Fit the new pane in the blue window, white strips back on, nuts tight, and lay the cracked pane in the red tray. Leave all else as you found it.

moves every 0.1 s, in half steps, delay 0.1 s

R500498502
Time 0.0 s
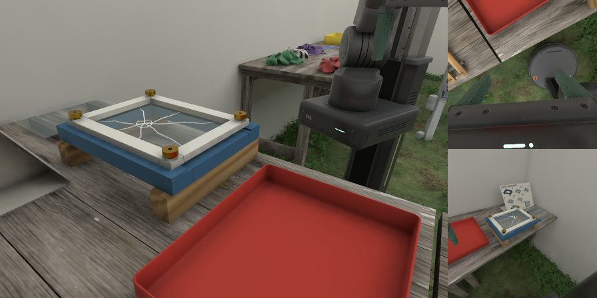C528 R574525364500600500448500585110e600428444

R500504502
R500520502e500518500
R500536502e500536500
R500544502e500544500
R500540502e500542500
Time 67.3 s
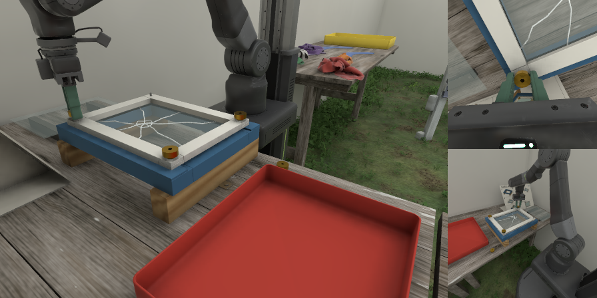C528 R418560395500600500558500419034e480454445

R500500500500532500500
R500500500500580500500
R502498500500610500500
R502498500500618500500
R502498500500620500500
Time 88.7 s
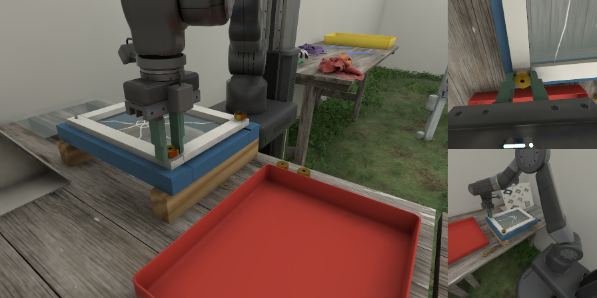C528 R477561352500600500556500583026e507458428

R501498504500382500500
R501498504500380500500
R501498504500380500500
R499498504500380500500
R499498504500380500500
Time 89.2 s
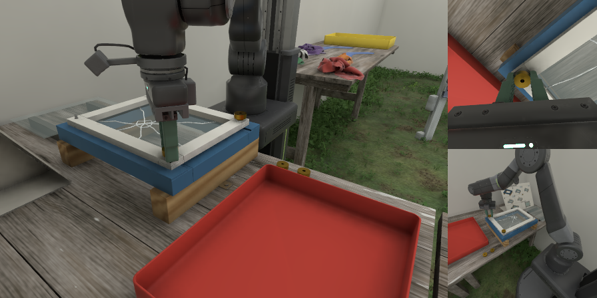C528 R477561352500600500455500589025e507457428

R499498504500380500500
R499498506500380500500
R499498506500380500500
R499498506500380500500
R499498506502380500500
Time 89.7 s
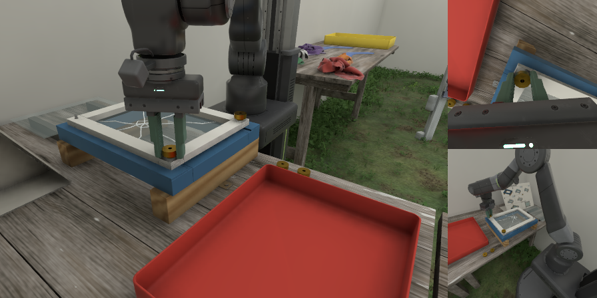C528 R478561352500600500400500499025e507457428

R499498506500378500500
R499498506500378500500
R497498506500380500500
R497498506500380502500
R497498504500380502500
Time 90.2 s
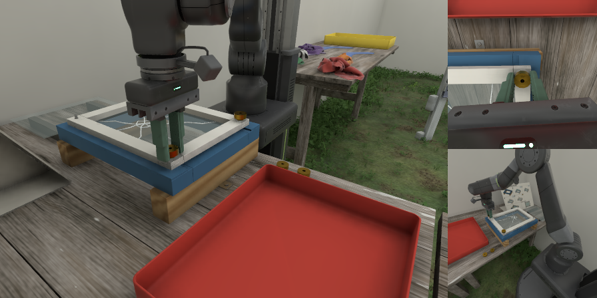C528 R478561352501600500458500409025e507458428

R497498504500380500500
R497498504500380500500
R497498504500380500500
R497498504500380500500
R497498504500402500500
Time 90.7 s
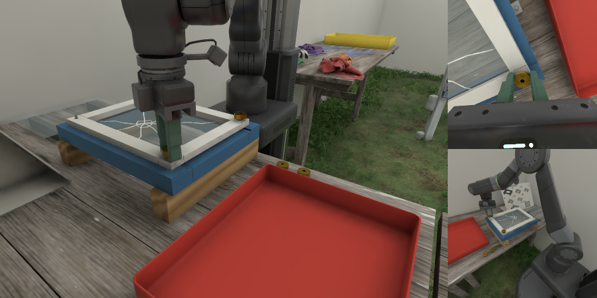C528 R478561352500600500563500422025e507458428

R497498504500448500500
hold
hold
R497498504500500500510
R497498504500500500509
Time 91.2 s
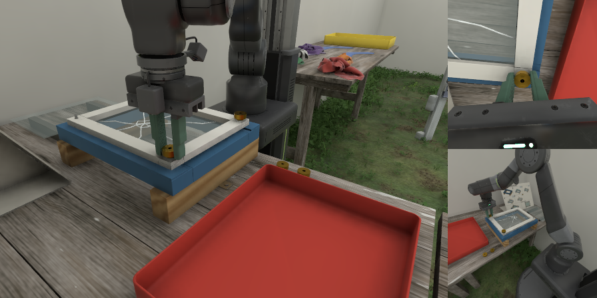C528 R478561352500600501591500458025e507458428

hold
hold
hold
hold
R502498502500506500500
R502498502500546500500
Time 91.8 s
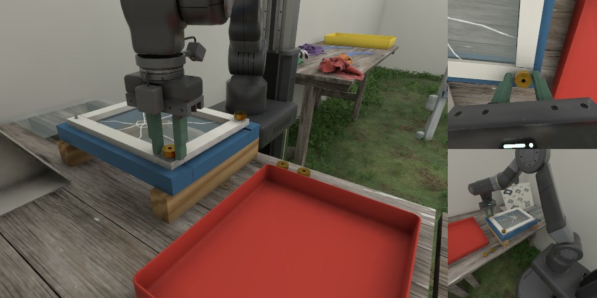C528 R477561352500600501591500458034e507458428

R500498502498592500500
R500498502498616500500
R500498502500620500500
R500498502502620500500
R500498502500620500500
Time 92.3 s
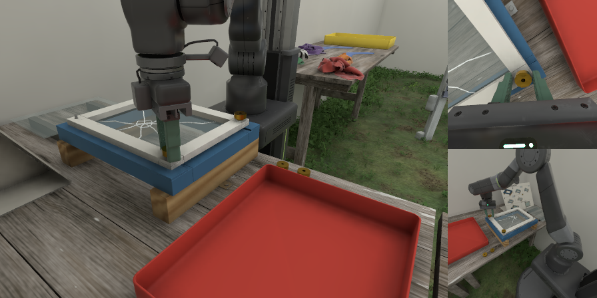C528 R477561352500600500534500406034e507457428

R500498502500620500500
R500498502500620500500
R500500502500620500500
R501500504500620500500
R501498504500620500500
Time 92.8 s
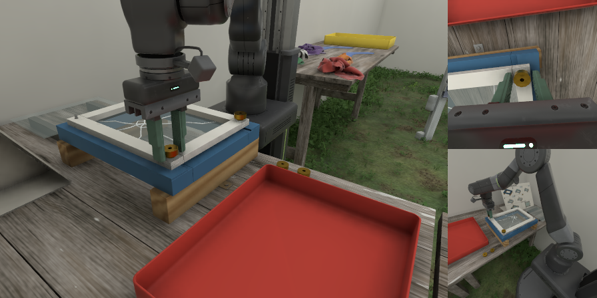C528 R477561352500600500431500428034e507457428

R500498502500620500500
R500498502500620500500
R500498502500620500500
R500498502500620500500
R500498502500620500500
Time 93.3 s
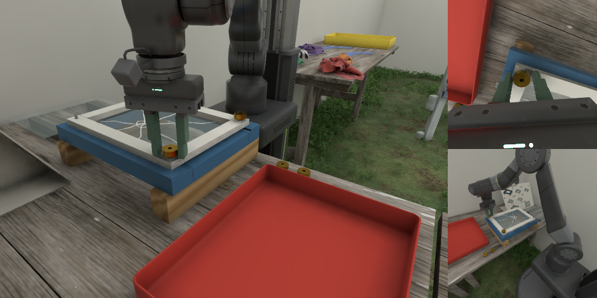C528 R477561352500600500405500531034e507457428

R500498502500620500500
R500498502500622500500
R500498502500622500500
R502498502498620500500
R502498502498620500500
